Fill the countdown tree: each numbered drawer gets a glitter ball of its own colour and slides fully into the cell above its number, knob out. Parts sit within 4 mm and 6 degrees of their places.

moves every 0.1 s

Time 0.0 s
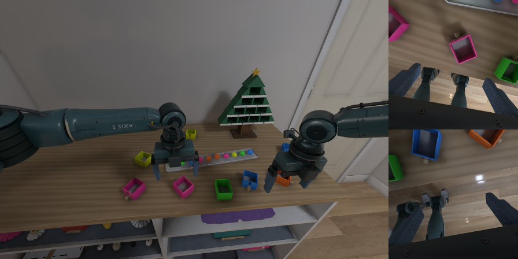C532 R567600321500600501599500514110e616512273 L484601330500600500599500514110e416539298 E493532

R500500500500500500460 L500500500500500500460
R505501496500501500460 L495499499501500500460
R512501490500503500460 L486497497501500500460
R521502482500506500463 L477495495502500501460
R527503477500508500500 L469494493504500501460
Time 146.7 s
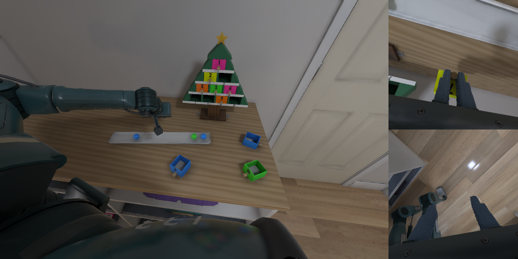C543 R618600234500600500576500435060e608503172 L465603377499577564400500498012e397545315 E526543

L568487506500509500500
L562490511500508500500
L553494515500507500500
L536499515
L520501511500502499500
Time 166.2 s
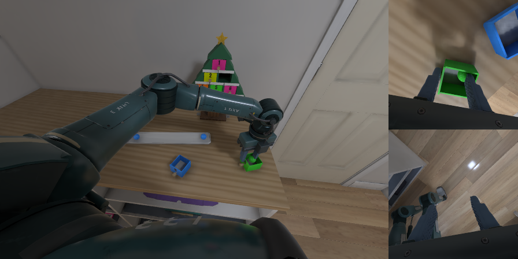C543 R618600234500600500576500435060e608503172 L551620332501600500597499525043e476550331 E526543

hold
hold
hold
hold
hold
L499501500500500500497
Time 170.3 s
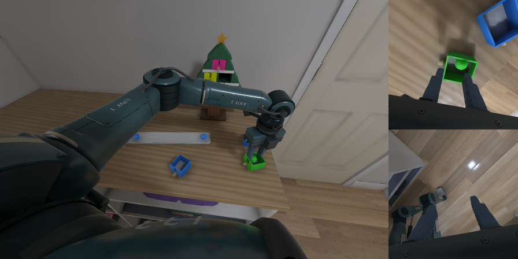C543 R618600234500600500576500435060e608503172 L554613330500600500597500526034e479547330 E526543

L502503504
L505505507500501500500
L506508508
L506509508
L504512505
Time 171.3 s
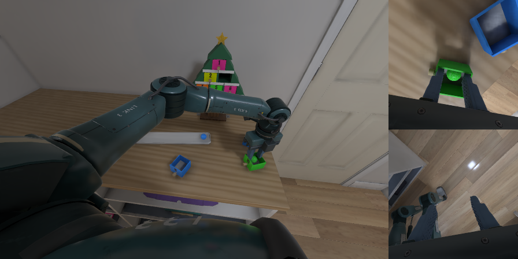C543 R618600234500600500576500435060e608503172 L556621333500600500597500525031e482551328 E526543

L500501500
hold
hold
hold
L500501500
L500503500
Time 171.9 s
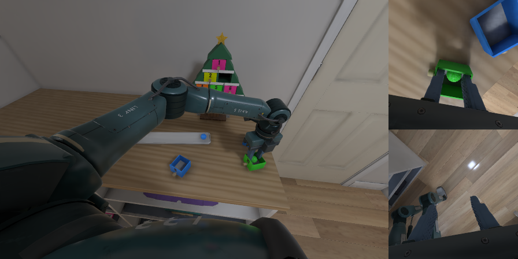C543 R618600234500600500576500435060e608503172 L556621333500600500597500525031e483551328 E526543

L500504500
L500505500
L500505499
L500505499
L500504500
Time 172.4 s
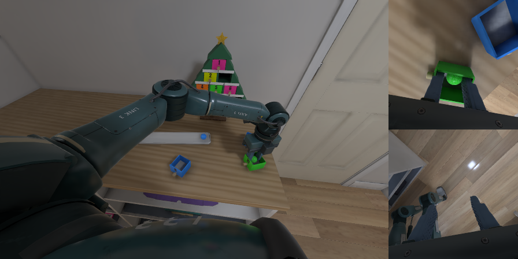C543 R618600234500600500576500435060e608503172 L556624333500600500597500525031e483553328 E526543

hold
L500500500
hold
hold
L500500500500500500497
hold
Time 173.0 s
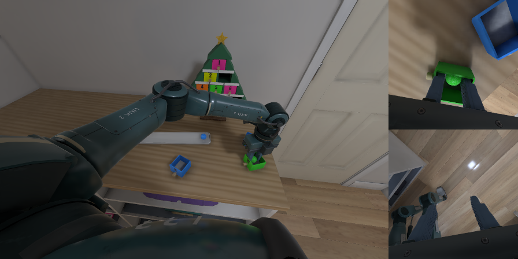C543 R618600234500600500576500435060e608503172 L556624333500600500597500525028e483553328 E526543

L500500500500500500497
hold
L500500500500500499497
hold
L500500500500500500497
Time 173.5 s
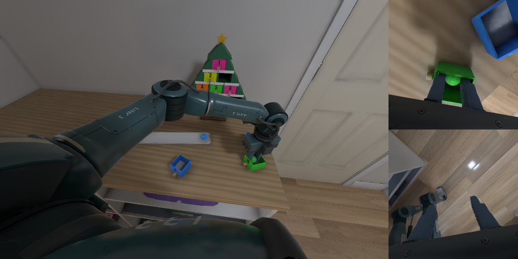C543 R618600234500600500576500435060e608503172 L556624333501600500597499525025e482553328 E526543

hold
L500500500500500500497
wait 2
L500499499
L501499498
L501499496
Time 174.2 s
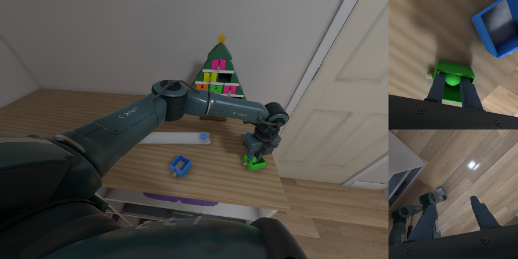C543 R618600234500600500576500435060e608503172 L556624333501600500597499525025e482553328 E526543

L502499495499500501500
L502500495
L501501496500500500505
hold
L499499500
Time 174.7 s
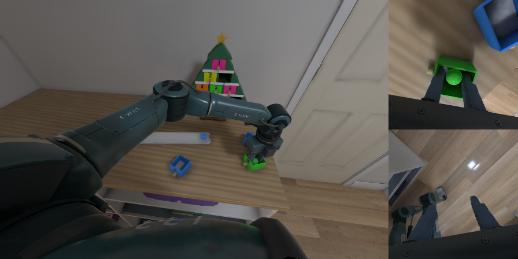C543 R618600234500600500576500435060e608503172 L557624331500600499597500525030e483553328 E526543

L500494500
L500489500
L500481500
L500477500
L500479500
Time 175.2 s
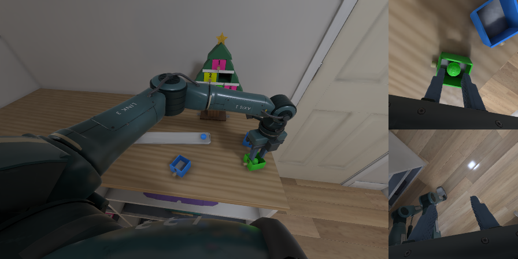C543 R618600234500600500576500435060e608503172 L557615331500600500597500525030e483549329 E526543

L500485500
L500492500
hold
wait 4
L500501500
hold
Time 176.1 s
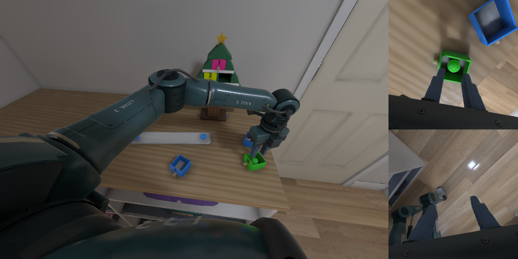C543 R618600234500600500576500435060e608503172 L557612331500600499597500525030e482547329 E526543

hold
hold
L497500500502506500500
L494500500505515501500
L489499500510528500500
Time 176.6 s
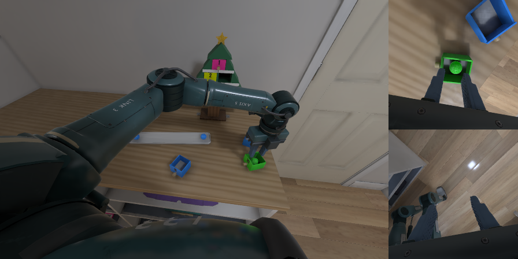C543 R618600234500600500576500435060e608503172 L555613331500600505600500510030e481546329 E526543

L485498499514538499510
L483498499516544497500
L484498498516548495500
L484498497516549492500
L485498495514548489500
